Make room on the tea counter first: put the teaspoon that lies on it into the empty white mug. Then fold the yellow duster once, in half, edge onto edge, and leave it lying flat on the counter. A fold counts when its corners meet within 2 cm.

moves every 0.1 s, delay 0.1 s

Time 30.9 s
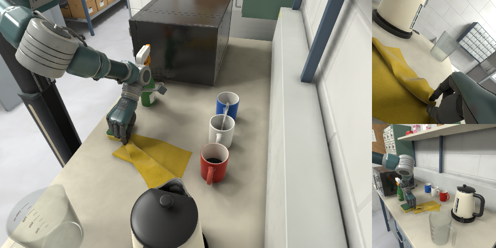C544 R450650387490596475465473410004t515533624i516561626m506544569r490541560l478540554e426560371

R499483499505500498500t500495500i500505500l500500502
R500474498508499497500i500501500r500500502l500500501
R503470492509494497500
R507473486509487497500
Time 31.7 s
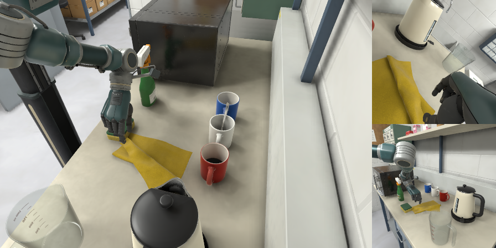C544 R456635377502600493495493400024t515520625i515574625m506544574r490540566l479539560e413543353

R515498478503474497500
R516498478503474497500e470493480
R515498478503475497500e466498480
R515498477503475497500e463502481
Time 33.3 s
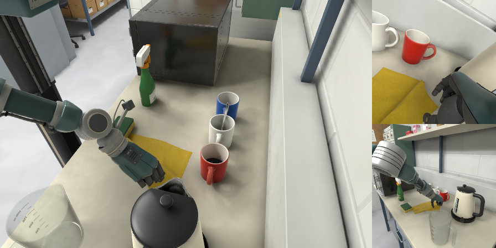C544 R475645349511598516586498449024t515520625i515574625m506544574r490540566l479539560e384547340

R499507502
R499515502
R498516502
R498513502
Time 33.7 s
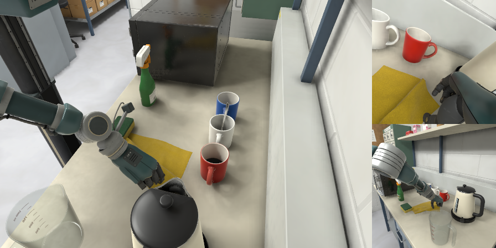C544 R475648349511598516586498449024t515520625i515574625m506544574r490540566l479539560e385549341

R499510501
R499508501
hold
Rt500501500
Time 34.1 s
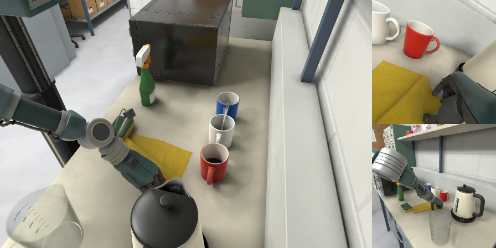C544 R475652349511598516586498449024t515520625i515574625m506544574r490540566l479539560e386552342

hold
hold
Rt500505500i500496500
hold
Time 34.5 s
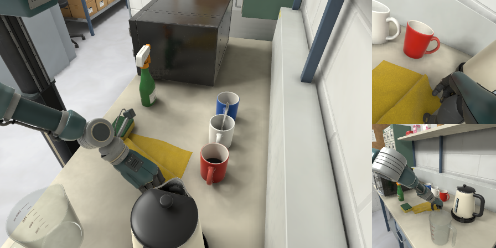C544 R475652349511598516586499449024t515520624i515573625m506544574r490540566l479539560e386552342

Ri500496500
Rt500505500i500496500
Rt499505500i499496500
Rt499505500i499496500
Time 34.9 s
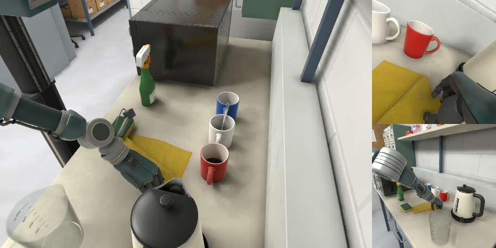C544 R475652349511598516586499449018t516523625i515568625m506544574r490540566l479539560e387552342

R499504501t500506499i500496500
Rt499507499i500495500
Ri501495500
Ri500495500
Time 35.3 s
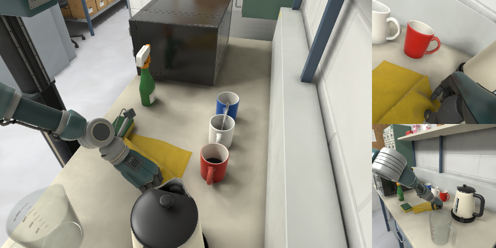C544 R475652349511598516586499449011t516527624i515563625m506544574r490540566l479539560e387552342

Rt499503500i500495500
Rt499503500i500495500
Rt500503500i501495500
Rt499504500i500495500
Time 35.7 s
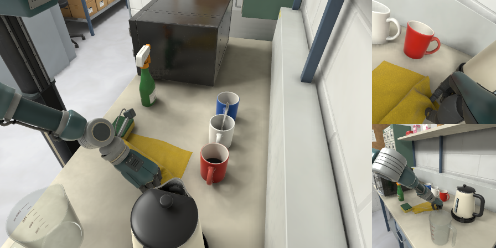C544 R475652349511598516586498449004t516531624i516556626m506544574r490540566l479539560e387552342

Rt499504500i500495500
Rt499504500i501495499
Rt499504500i501494498
Rt499504500
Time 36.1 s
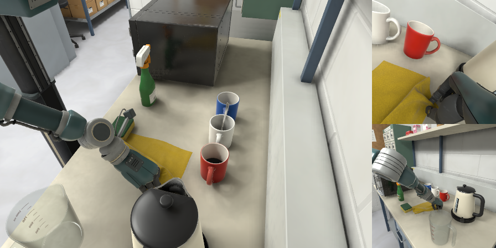C544 R475652349511598516586498449000t516534624i517551625m506544574r490540566l479539560e386552342

Rt499504500
Rt499499500
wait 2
Ri500498500
Rt499506499i500497499r500500499
Rt500513496i502490496m500500497r500500497l501501498
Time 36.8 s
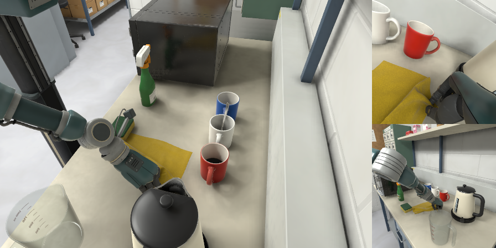C544 R475652349511598516586498449000t516534624i517550625m506544574r490540566l479539560e387552342

Rt501519494i503485493
Rm500500497r500500497l501500497
Rm500500497r500500497l500500497
Rm500500497r500500497
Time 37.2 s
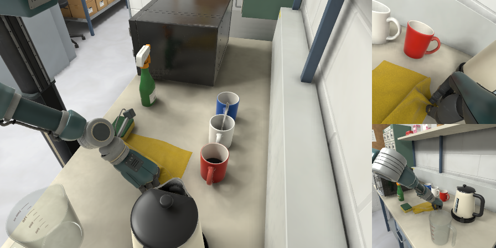C544 R475652349511598516586498449000t516536624i517550625m506544571r490540563l479539557e386552342

Rm500500497r500500497l500500498
Ri503484493m500500497r500500497l501501498
R499498502497501501500m500500497l501501498
R500490504492501504500m500500497r500501498l500501498
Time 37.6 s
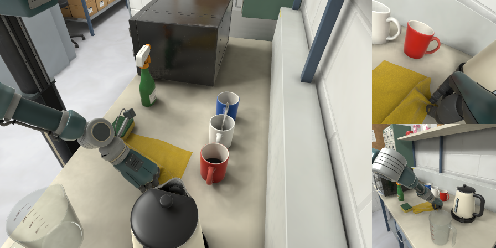C544 R475652349511598516586498449000t516536624i517550625m506544567r490540560l479540554e386552342

R503479507487500507500m500500497r500501498
R504469512482499510500m500501498l500501498
R505468517479500511500r499501499e528480508
R506472520478500512500m500501499l500501499e536486514
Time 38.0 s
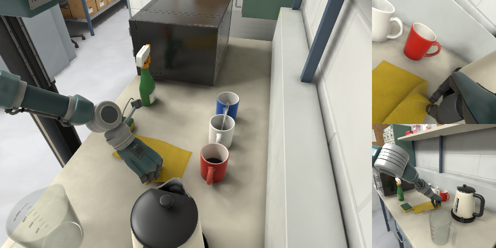C544 R476643351499600495586498449000t516536624i517551625m507544563r490541557l479541552e394545343

R509479521477500512500r500502499e541490520
R510486522477500513500e544497526
R512494525478500512500e548504534
R514503529479500512500
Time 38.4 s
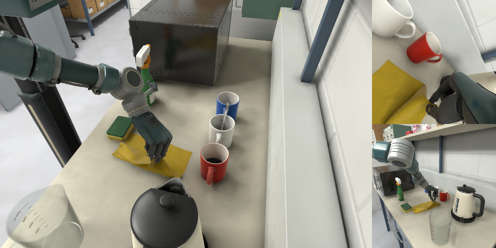C544 R479636357483593468586498450000t516537624i517551625m506545563r490542556l478542551e407543350

R514508528481500511500r499501500
R512510524484500508500
R507509516489500505500
hold
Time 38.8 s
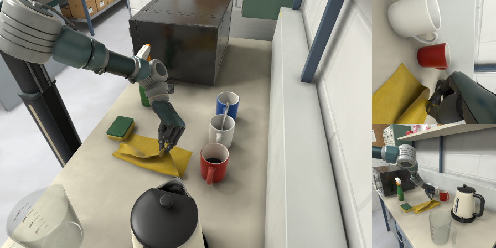C544 R486638368468576443587499450000t516537624i517551625m506545563r490543556l478542551e428550369

hold
R499499500500500500500
hold
hold
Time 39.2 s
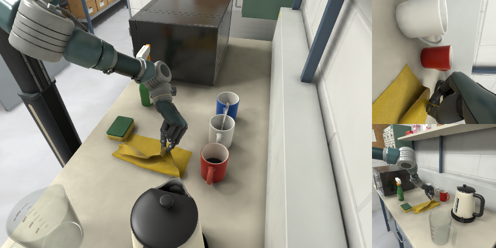C544 R486639368467574441587499450000t516537624i517551625m506545563r490543556l478542551e428550370

hold
hold
hold
hold
R504503507497500501500
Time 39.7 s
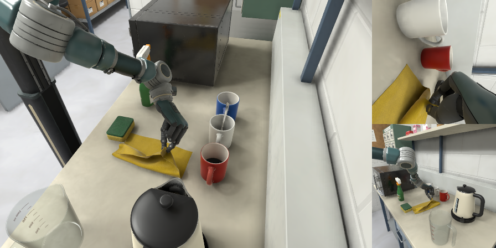C544 R486639368467574441587499450000t516537624i517551625m506545563r490543556l478542551e429550370

R508508511495500502500
R510513513493500504500
R510515512493500504500
R509515512494500503500
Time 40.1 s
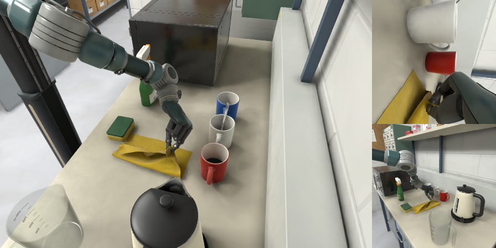C544 R490643372464568436587499450000t516537624i517551625m506545563r490543556l478542551e433554377

R507515509495500502500
R504514507496499502500
R502511505
R501506503499500500500
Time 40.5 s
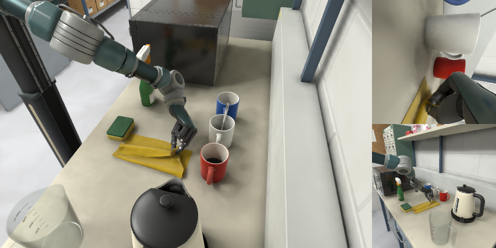C544 R493650375461562432587499450000t516537624i517551625m506545563r490543556l478542551e436563389

hold
hold
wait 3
R499499500
hold
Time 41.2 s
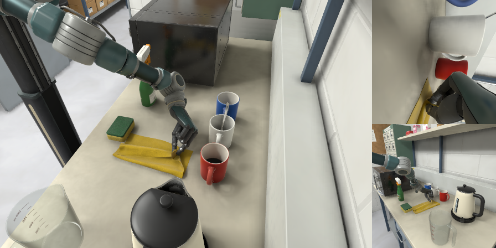C544 R493650375461562432587499450000t516537624i517551625m506545563r490543556l478542551e436564390

R499499500
hold
hold
R499498501
Rt500511496i501491496m500499503r500499501l500499501
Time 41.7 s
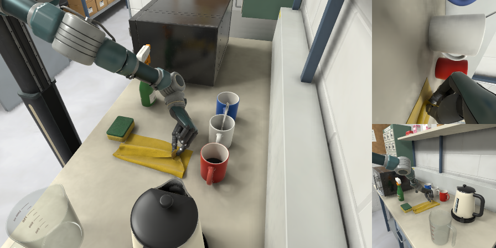C544 R493650375461562432587499450000t516537624i517551625m506545563r490543556l478542551e436564390

R499498502t499499499i499505500m500498507r500499504l501499503
R499497502t499491500i498516501m500499507r501496507l501497506
R500495503t499489500i498517500m500500505r500498508l501498507
R500492503t500491501i499512500r500499505
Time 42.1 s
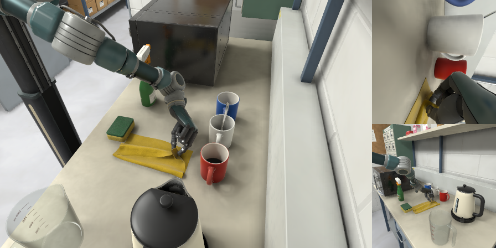C544 R493649375461562432587499450005t515532624i516560626m507543570r490540562l479539556e436563390

R501484505t500497501i500504500m500500502r500500502l500500502
R502477506500501499500m500500502r500500501l500500501
R502475504502506496500i500499500m500500502
R500478500504512492500m500500502
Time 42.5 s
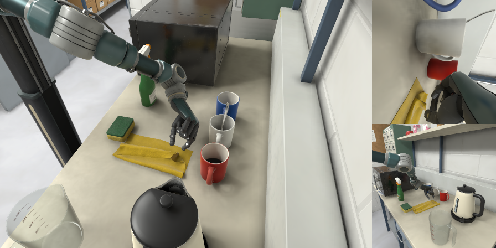C544 R494641377461564434585497447014t515527625i515568626m507544573r490540566l479539559e437557387

R498486494506517489500
R496495491507520488500
R496499490507521488500
R495499490506521487500t500500499
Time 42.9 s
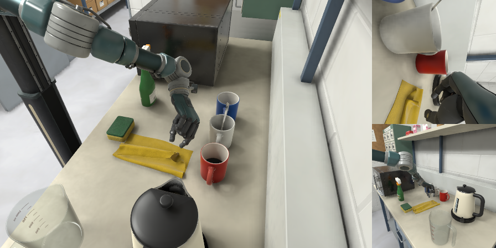C544 R493638374457576452566490425013t515527625i515567625m507543574r490540566l479539559e436556384

R495499490506520487500
R494499489506520487500
R494499490507520487500
R494499490507520488500
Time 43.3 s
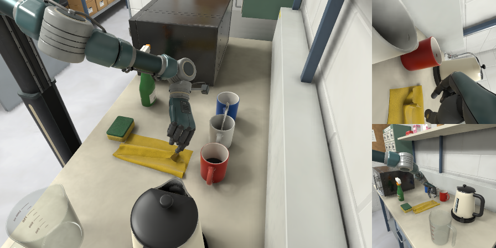C544 R492638370461587469542487410013t515527624i515567625m507543574r490540566l479539559e434557380

R494499490507520488500
R494500490507520487500
R494500490507520487500
R494499490506520487500
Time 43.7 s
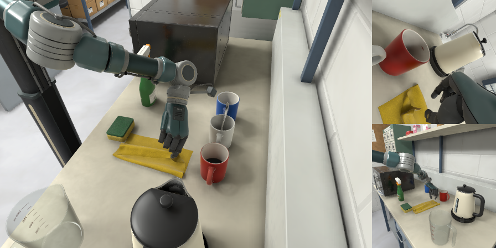C544 R489639366474596491507492401013t515527624i515567625m507543574r490540566l479539559e429557373

R493499490506520487500
R493500491507519488500
R493501491507519488500
R494500492506518488500
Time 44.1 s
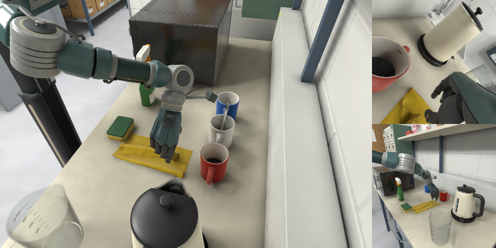C544 R488639362492600505477503403013t515527624i515567625m507543574r490540566l479539559e423557366

R495500494505514491500
R496499496503510494500
R497499499502505497500
hold
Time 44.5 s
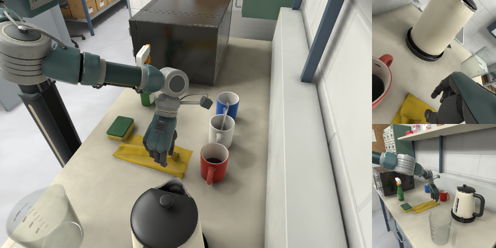C544 R486639360504599510463511408013t515527624i515567625m507543574r490540566l479539559e419558362

R499500501500500500500
hold
R499501501t500502500i500497500
R501507501t500504500i500495500
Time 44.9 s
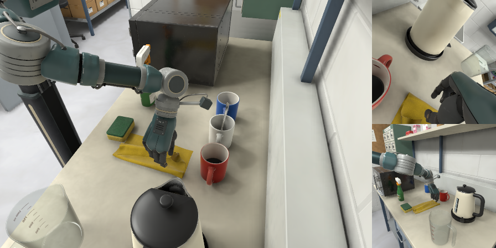C544 R487640360504599510463511408013t515527624i515566626m507543574r490540566l479539559e419558362

R503515501501500499500i500495500
R503519503t500503500i500495500
R502519506t500503500
R501517506t500503500
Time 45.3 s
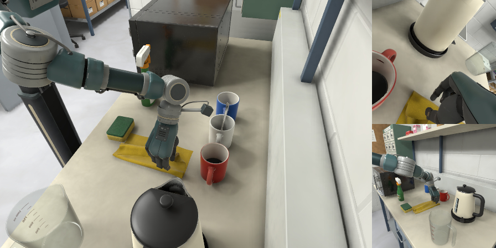C544 R488646360505599511463512408006t515531624i515561626m507543574r490540566l479539559e420561364

R500513504t500501500i500497499
R499510502t500505499i501492498m500500499r500500499l500500499
R499508502t500499500i500499500m499500500r500500501l501500500
Rt500504499i500496499r500500499l500500499
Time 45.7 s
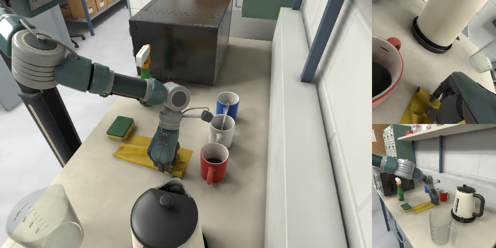C544 R488652361505599511463512408000t515535624i516555624m507544573r490540565l479539559e421564368

Rt500499501i499506502m500500501r500500501l500500501
Rt500500501i499507502
Ri499508502
Ri499508502
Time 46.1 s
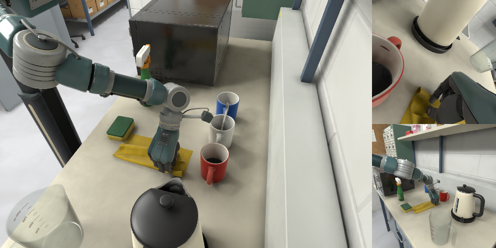C544 R489652361505599511463512408000t515534625i516555625m506544574r490540566l478539560e422565368

R499502501t500498500i499510502
R499503502499500501500t500492500i498517501
R499504504498500501500t500487500i498525500
R499504504498500501500t500484500i499532499
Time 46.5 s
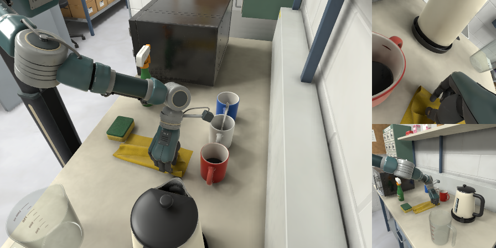C544 R489652362504599510463511408007t515530625i516560624m506544574r490540566l478539560e422565369

R499504504498500501500t500483500i500537498
R499504503t500482500i501538496
R499505503499500501500t500482500i502536494
R499504503t500483500i502529492
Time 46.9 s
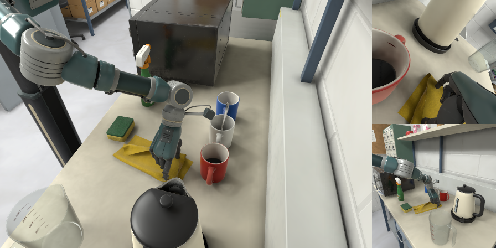C544 R489653363503600507463507407056t515505625i516608620m506544574r490540566l478539560e424565372

R499502504500500500500t500487500i502514496
R499500505i501503499
R499498505499500500500i500494503
R500498505i499489505
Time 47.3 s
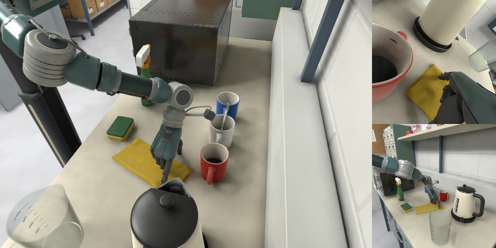C544 R490653364502600506463506407074t515493624i517620617m506544574r490540566l478539560e425566373

R500499505i499487506
R500500504i499486506
R500500504500500500500i499484506
R500501505i499483506
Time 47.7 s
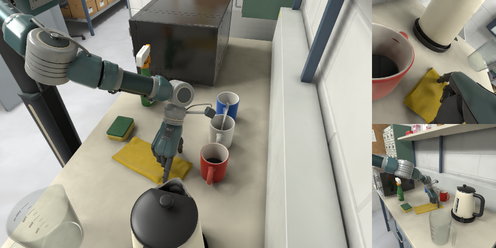C544 R490653365502600505463505407069t515492624i515609622m506544574r490540566l478539560e426566374

R500502506500499500500i500483505
R500503506i501484504
R500503506501500500500i501485503
R500503506i501487503
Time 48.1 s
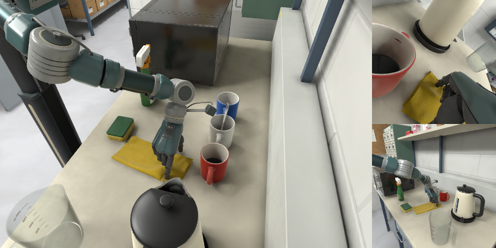C544 R490652366501600503463503407063t515492624i515598626m506544574r490540566l478539560e427566375

R500504506
R500504506
R500504507
R500504507i501492501
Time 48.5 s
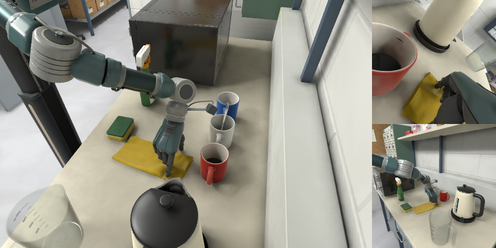C544 R491652367501600502463503407063t515492624i515596626m506544574r490540566l478539560e427566376

R500504507i502493501
R500504506i502494501
R500504506501500500500i501495501
R500504506
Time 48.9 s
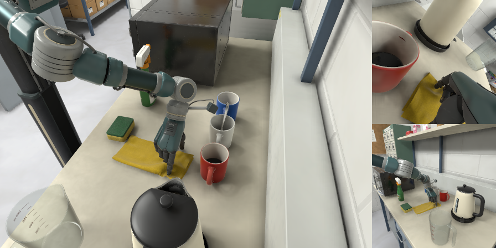C544 R492652369501600502463502407063t515492624i515596626m506544574r490540566l478539560e428566377

R500504506
R500504506
R500504507
R500503507
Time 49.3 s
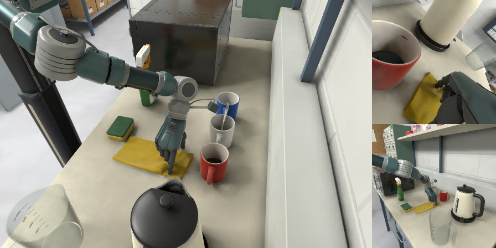C544 R492652370501600501463502407063t515492624i515597626m506544574r490540566l478539560e429566379

R499503506
hold
hold
R499498503
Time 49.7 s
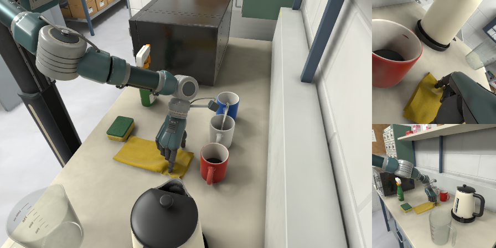C544 R492652371501600502463502407063t515492624i515597626m506544574r490540566l478539560e429566379

R499491503
R499483502
R499477501i500505499
R498477501i500509498
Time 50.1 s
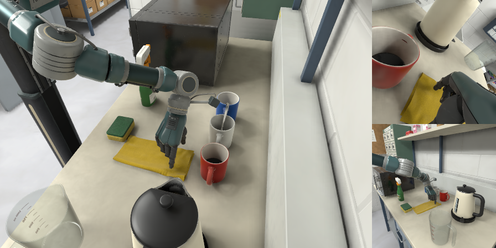C544 R492646371501600503463503407060t515492624i516592627m506544574r490540566l478539560e428563375

R499481501i499509498
R499489501
hold
hold
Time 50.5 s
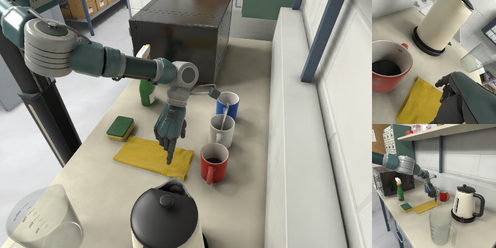C544 R492641371501600503463504407065t515492624i515601625m506544574r490540566l478539560e427560373

hold
hold
hold
R498499502
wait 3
R496488497t500496499i500504499
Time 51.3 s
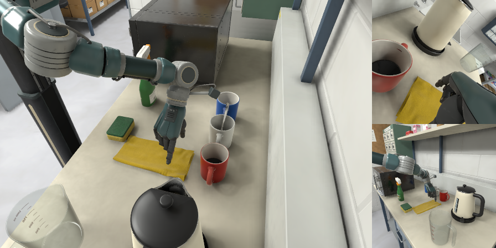C544 R492641371501600503463504407065t515492624i515601625m506544574r490540566l478539560e427560373

R491475491i500505499
R484466482e484486473
R478465475
R474467468t500499500
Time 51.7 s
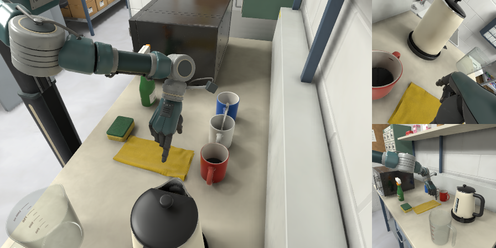C544 R487631366501600503463504407070t515489623i515604624m506544574r490540566l478539560e420554362

R471470465
R470474465
R472476467
R478481474
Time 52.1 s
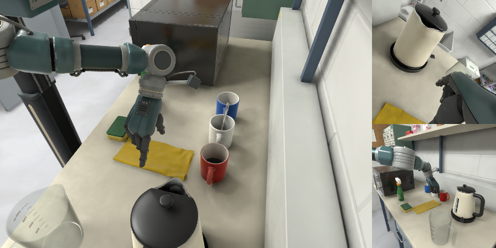C544 R475619351502600503463504407071t515488623i515604624m506544574r490540566l478539560e405547349

R484486482
R492493492
R497497498
hold
